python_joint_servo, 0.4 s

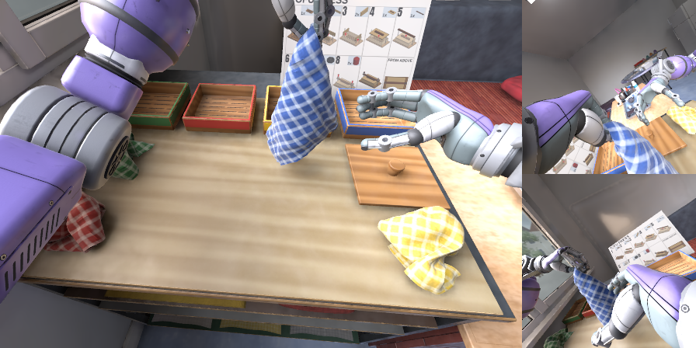R joints 30 56 10 134 76 -37 67, 480 -163 221, 20 93 -31, 98 -19 6, 80, tips 15 -1 124, 21 94 125, 4 94 125, -12 95 122. L joints 108 7 -33 66 92 -81 -41, 596 -87 291, 1 -46 -89, -2 89 -46, 0, tips 12 -42 124, 21 -48 125, 3 -50 126, -12 -47 121. Torso joints 296. Base. Head 0 50. Camera 197 0 433, 64 0 -77, 0 -100 0
right.servo_j([0.517, 0.975, 0.167, 2.331, 1.325, -0.650, 1.166])
right.gripper.move(0.080)
right.move_thumb(0.015, -0.001, 0.124)
right.move_index(0.021, 0.094, 0.125)
right.move_middle(0.004, 0.094, 0.125)
right.move_ring(-0.012, 0.095, 0.122)
left.servo_j([1.890, 0.121, -0.575, 1.152, 1.605, -1.415, -0.715])
left.gripper.move(0.000)
left.move_thumb(0.012, -0.042, 0.124)
left.move_index(0.021, -0.048, 0.125)
left.move_middle(0.003, -0.050, 0.126)
left.move_ring(-0.012, -0.047, 0.121)
torso.move(0.296)
base.move(0.000, 0.000, 0.000)
head.move(0.002, 0.872)

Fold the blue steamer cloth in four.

right.servo_j([0.520, 0.977, 0.168, 2.333, 1.325, -0.653, 1.171])
right.move_index(0.021, 0.095, 0.125)
left.servo_j([1.766, 0.213, -0.608, 1.320, 1.593, -1.359, -0.683])
left.move_thumb(0.021, -0.084, 0.099)
left.move_index(0.018, -0.023, 0.110)
left.move_middle(0.006, -0.034, 0.117)
torso.move(0.294)
